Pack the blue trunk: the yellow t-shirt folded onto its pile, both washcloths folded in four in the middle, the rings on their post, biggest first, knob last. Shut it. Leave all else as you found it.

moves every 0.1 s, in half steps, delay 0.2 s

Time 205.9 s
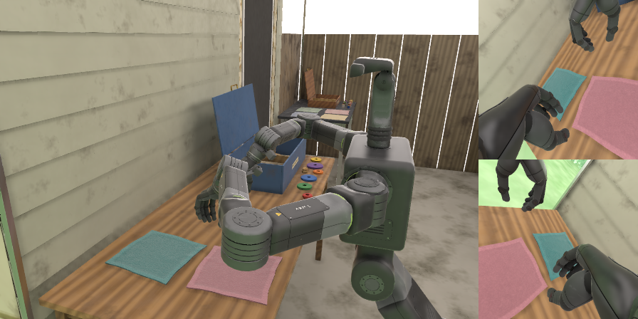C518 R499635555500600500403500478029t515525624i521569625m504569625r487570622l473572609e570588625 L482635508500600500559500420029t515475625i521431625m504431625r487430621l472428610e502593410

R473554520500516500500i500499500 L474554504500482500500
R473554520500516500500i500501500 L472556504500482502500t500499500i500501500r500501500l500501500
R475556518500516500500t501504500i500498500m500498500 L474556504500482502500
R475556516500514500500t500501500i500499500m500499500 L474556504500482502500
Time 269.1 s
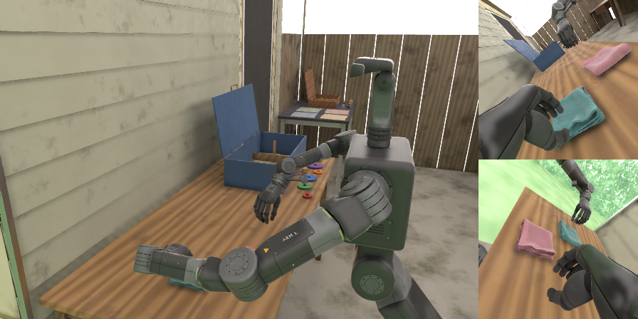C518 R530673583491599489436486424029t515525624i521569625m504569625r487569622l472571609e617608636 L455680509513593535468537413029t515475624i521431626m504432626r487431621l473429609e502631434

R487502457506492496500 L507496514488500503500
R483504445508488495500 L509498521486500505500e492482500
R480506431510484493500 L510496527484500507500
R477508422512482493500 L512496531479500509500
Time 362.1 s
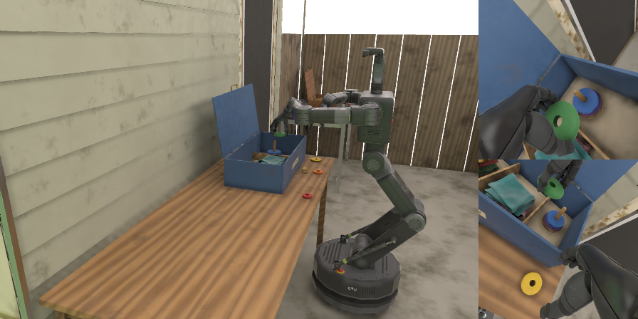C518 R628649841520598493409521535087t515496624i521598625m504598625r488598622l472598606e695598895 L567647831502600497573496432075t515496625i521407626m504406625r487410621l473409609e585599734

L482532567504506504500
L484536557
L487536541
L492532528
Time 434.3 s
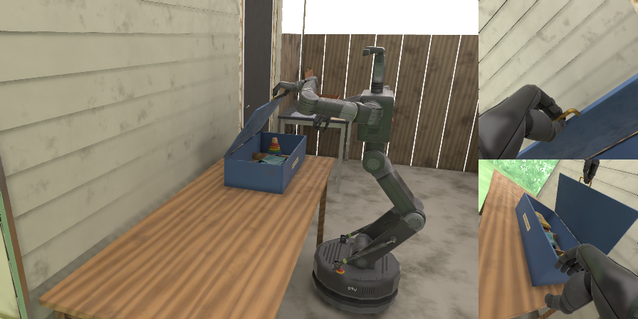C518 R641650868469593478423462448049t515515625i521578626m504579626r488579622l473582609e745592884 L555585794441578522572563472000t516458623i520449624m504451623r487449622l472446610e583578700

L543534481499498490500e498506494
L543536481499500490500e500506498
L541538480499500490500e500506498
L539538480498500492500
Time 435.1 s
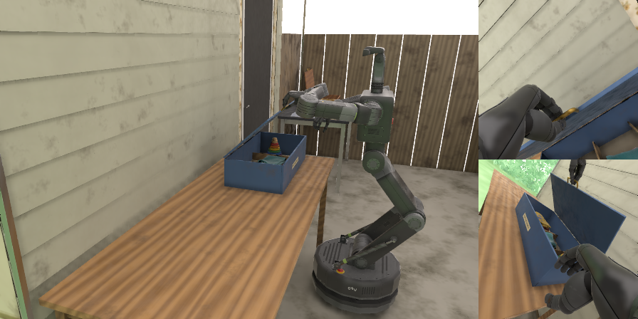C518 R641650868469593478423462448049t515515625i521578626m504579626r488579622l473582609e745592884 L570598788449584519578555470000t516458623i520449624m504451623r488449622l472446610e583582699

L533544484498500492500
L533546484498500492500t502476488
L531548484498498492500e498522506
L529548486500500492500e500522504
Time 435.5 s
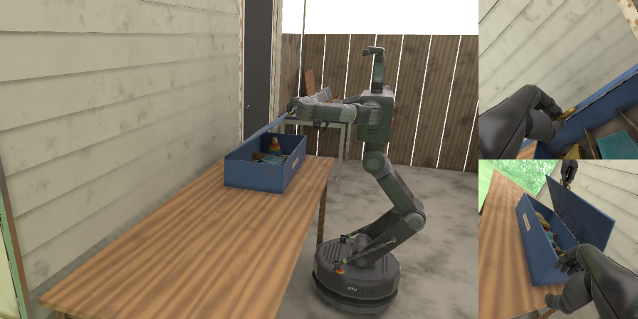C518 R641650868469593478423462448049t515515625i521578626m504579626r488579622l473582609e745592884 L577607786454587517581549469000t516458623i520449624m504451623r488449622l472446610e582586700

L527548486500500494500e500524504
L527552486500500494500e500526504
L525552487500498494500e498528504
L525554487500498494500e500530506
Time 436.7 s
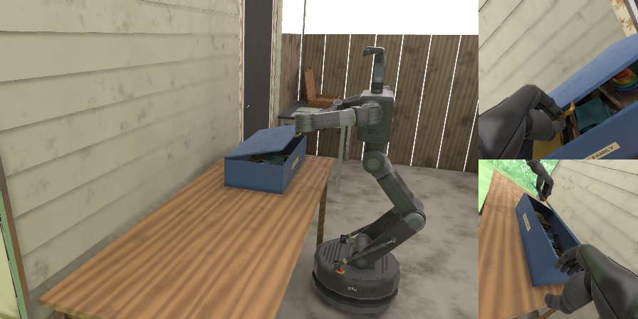C518 R641650868469593478423462448049t515515625i521578626m504579626r488579622l473582609e745592884 L590638781461591514585541467000t516457623i520449624m504451623r488449622l473446610e582603703

L506536494e504522498
L504526494e502516496
L502514496502500498500e502508496
Le500504496
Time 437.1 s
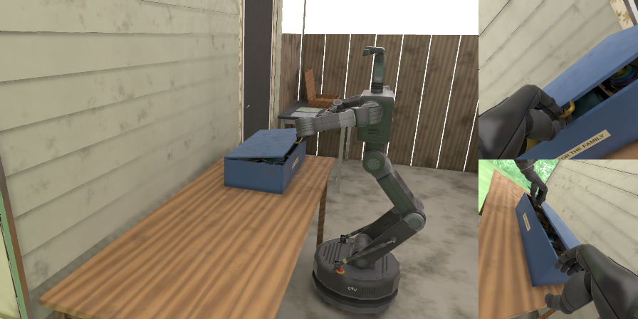C518 R641650868469593478423462448049t515515625i521578626m504579626r488579622l473582609e745592884 L592647780462592513586540467000t516457623i521449624m504451623r488449622l473446610e583608703

hold
Lt503475487l499503499
hold
L502502496
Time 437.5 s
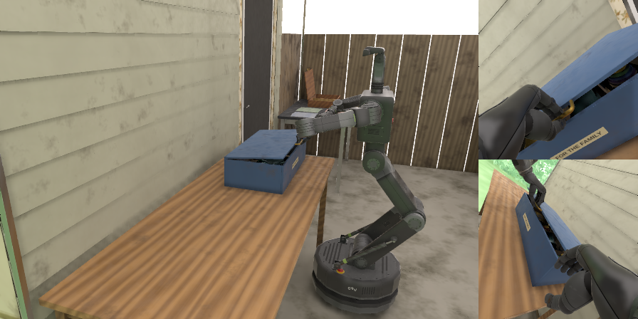C518 R641650868469593478423462448049t515515625i521578626m504579626r488579622l473582609e745592884 L592649780463592513586540467000t516457623i521449624m504451623r488449622l473446610e583609703

L502506496l500503499
L502512496
L502518496500498496500
L502524496r499500500
L502528496
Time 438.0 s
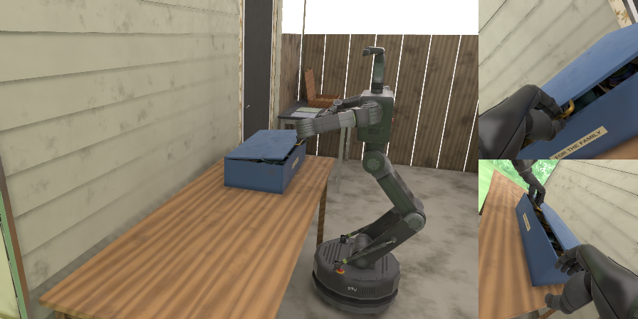C518 R641650868469593478423462448049t515515625i521578626m504579626r488579622l473582609e745592884 L592650780463592513586540467000t516456623i521449625m504451623r488449622l472445610e583609703

L502528496502500498500
L502528496t503476488r501504498e504510496
L500522496e502506496
L500518496e502506498
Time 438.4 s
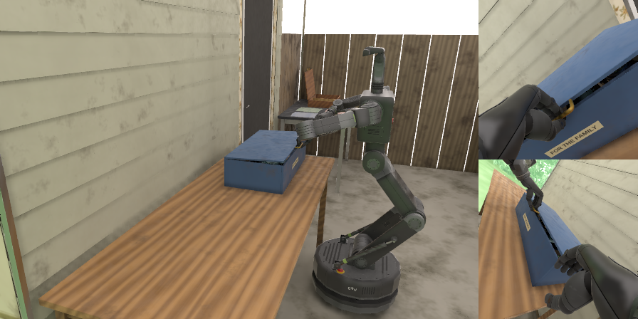C518 R641650868469593478423462448049t515515625i521578626m504579626r488579622l473582609e745592884 L593655780464592513586538467000t516456623i521449625m504451623r487449622l472445610e584613703

L500512496m500502499r500502499e502506498
L500506498500498498500l501504499
Lr500501500
hold
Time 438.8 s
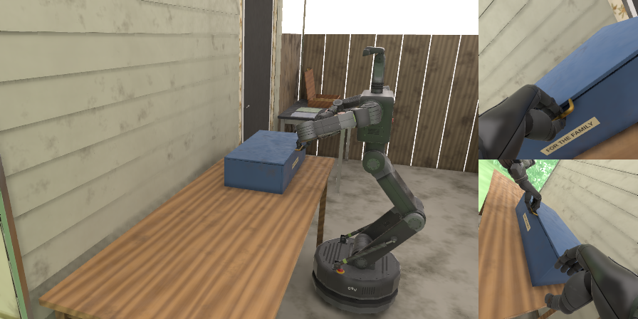C518 R641650868469593478423462448049t515515625i521578626m504579626r488579622l473582609e745592884 L593658780464592513586538467000t516456623i521449625m504451623r487451621l472445610e584614702

Lt503475487
Lr501502499
L502502496
L502504496
L502506496r500501500
L502508496
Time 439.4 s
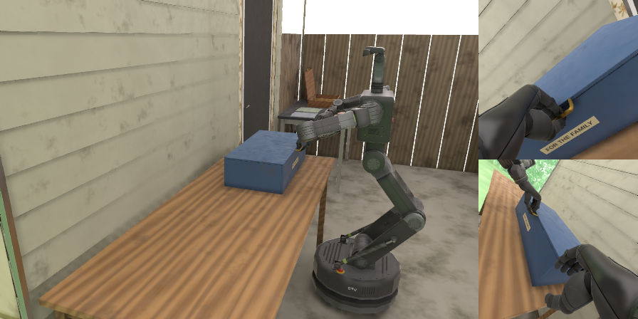C518 R641650868469593478423462448049t515515625i521578626m504579626r488579622l473582609e745592884 L593659780464593513586538467000t516456623i521449625m504451623r488450622l472445610e584614703

L502508496t502480491
Lr501504498
hold
hold
L502506496t503483492i499511495m500501499r500501499l501504499
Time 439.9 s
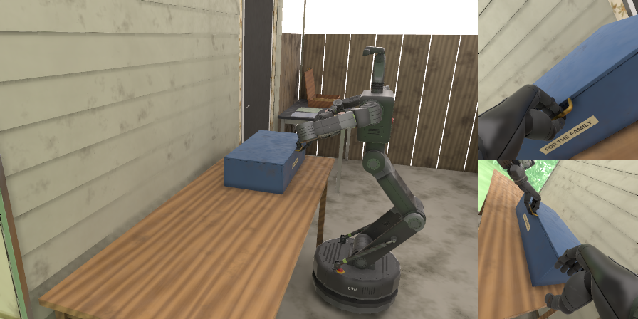C518 R641650868469593478423462448049t515515625i521578626m504579626r488579622l473582609e745592884 L593659780464592513586538467000t515455623i521448625m504451623r488452621l472444610e584614703

L504504494t501494497i499503498m500496501r499495500l500499499
L506502494t500507501i500495500m500490502r499490501l500497499
L506500494t500512502i500492501m500489503r499492500l500495499
L506496496m500489502r500491500l500496499
L504496496t500506501i500497500m500491502r500496500
L502494498t500505501i500497500m500490502r500495500l500497499
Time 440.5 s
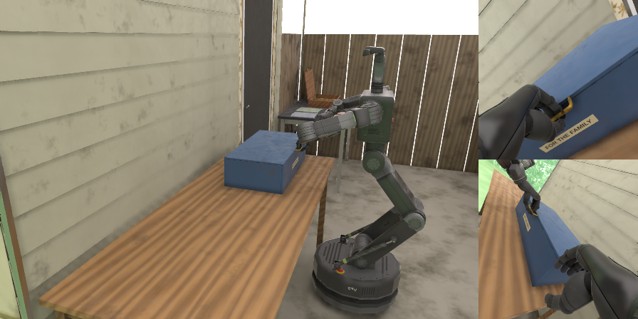C518 R641650867469593478423462448049t515515625i521578626m504579626r488579622l473582609e745592884 L594659779465593513587538467000t515460623i521443625m504446624r487444622l472439610e585614703

L500492500t500503500i500498500m500491502r501497500l501498500
L498490500t500504500i500496500m500489502r501495500l500497500
L498492500t500502500i500498500r501497500
L498492498t500503500i500498500r500498500l500498500
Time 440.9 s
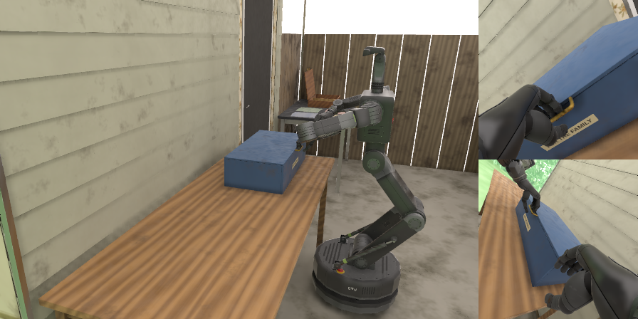C518 R641650867469593478423462448049t515515625i521578626m504579626r488579622l473582609e745592884 L595658779465593513587538467014t515468625i521438626m504438625r487437622l472436609e584614703

L498490498t500503500i500498500m500495500r500499500l500497500
L500486498t500503500i500497500r500499500
L502482498t500503500m500499499r500498500l500497500
L502476498500500496500t500504500i500496500r500497500l500497500e496482502
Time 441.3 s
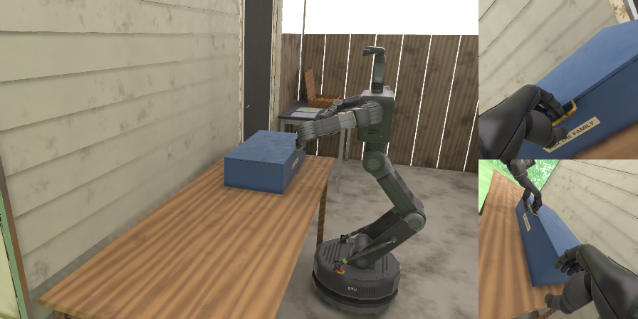C518 R641650867469593478423462448049t515515625i521578626m504579626r488579622l473582609e745592884 L595655779465593513587538467023t515471624i521436625m504431626r488434622l473433609e584613703

L502472498498500494500m500502500r500497500l500497500
L502470498497500490500t500505500i500496500m500499500r500496500l500496500
L504472496495500486500t500503500m500499500
L504470496493500484500t500505500i500495500m500496500r500495500l500495500
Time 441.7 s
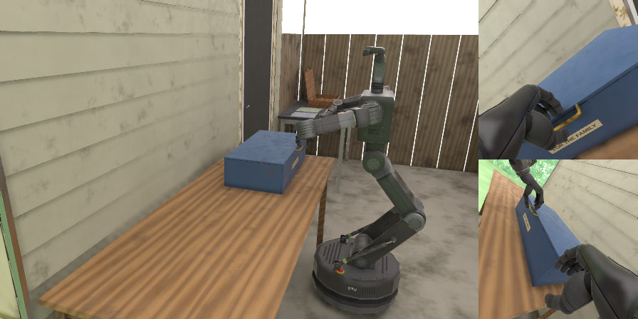C518 R641650868469593478423462448049t515515625i521578626m504579626r488579622l473582609e745592884 L595651779467593513587536467029t515475624i521432625m504430625r488431622l473429609e583610703

L506470496493500484500t500502500i500498500m500498500r500498500l500498500
L506472496495500484500t500505500i500495500m500495500r500495500l500495500e494468498
L506474496495500484500t500502500i500498500m500498500r500498500l500498500e494460498
L506472496495500484500t501506500i500494500m500495500r500494500l500494500e494458496
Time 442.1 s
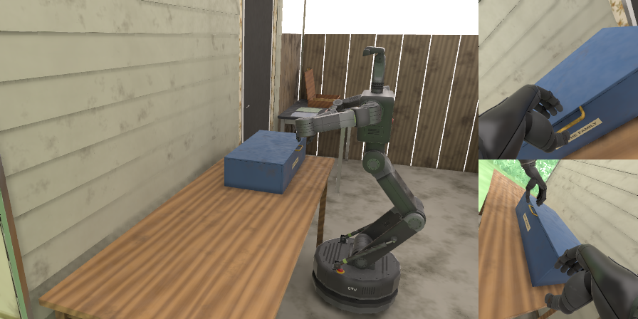C518 R641650867469593478423462448049t515515625i521578626m504579626r488579622l473582609e745592884 L597645778476597509591526466037t515479624i521427625m504427625r488427622l473425609e583607703

L508472496493500484500t501502500i500498500m500499500r500498500l500498500e496460500
L510474495493500484500t500506500i500494500m500494500r500494500l500495500e496462498
L512476493493500484500t500502500i500499500m500498500r500499500l500499500e498462498
L512476493495500482500t500506500i500494500m500494500r500494500l500497500e500464494
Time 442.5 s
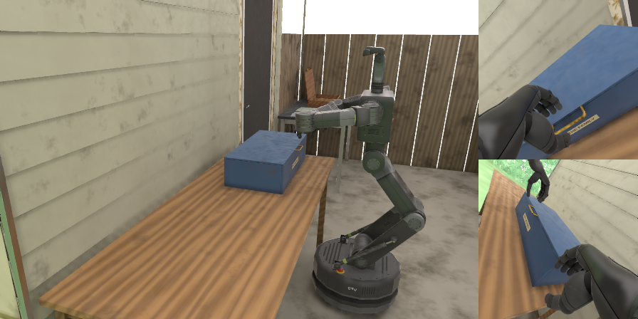C518 R641650867469593479423462448049t515515625i521578626m504579626r488579622l473582609e745592884 L598639778487599505593514465046t515484624i521422626m504423625r488422622l473420609e582599702

L512476493495500482500t500502500i500499500m500499500r500499500e502462496
L512480493495500484500t500506500i500494500m500494500r500494500l500494500e502468498
L512482495495500488500t500502500i500499500m500498500r500498500l500497500e500468498
L510486495497500490500t500505500i500495500m500495500r500495500l500495500e502468496
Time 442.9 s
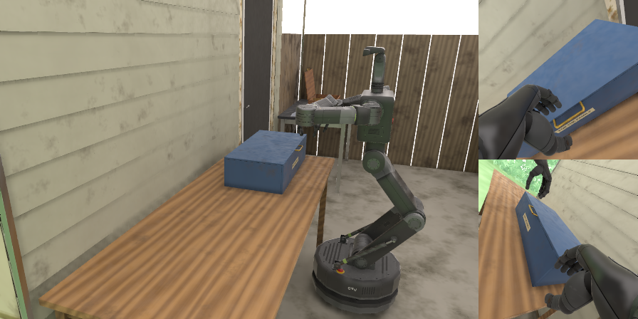C518 R641650867469593478423462448049t515515625i521578626m504579626r488579622l473582609e745592884 L602634776498600501594502465055t515488624i521418626m504418625r488418622l473417609e582592701

L508490496496500494500t500503500e500474498
L504498496498500496500l500498500e502486500
L500500498
hold
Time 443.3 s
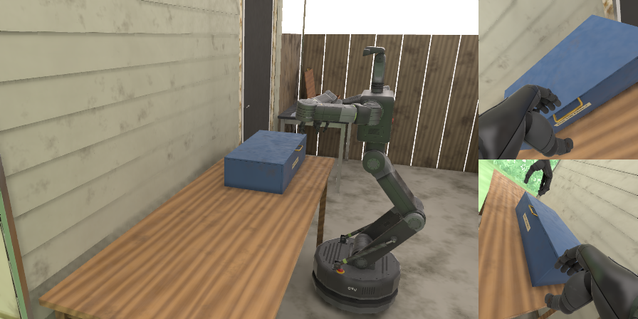C518 R641650867469593479423462448049t515515625i521578626m504579626r488579622l473582609e745592884 L604631775506600498593494465063t515492624i521414626m504414625r488413622l473411609e582586701

hold
hold
hold
hold
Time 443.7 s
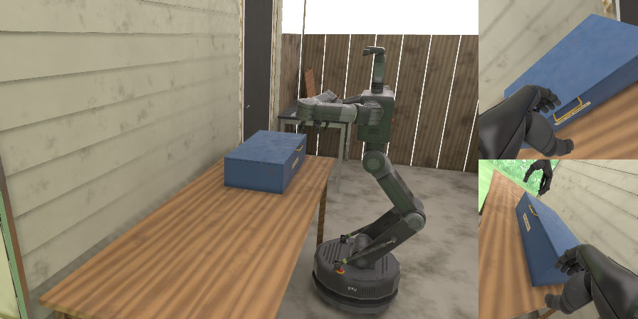C518 R641650867469593478423462448049t515515625i521578626m504579626r488579622l473582609e745592884 L604631775506600498593493465065t515493624i521413626m504413625r488413622l473411609e582586701

hold
hold
hold
hold
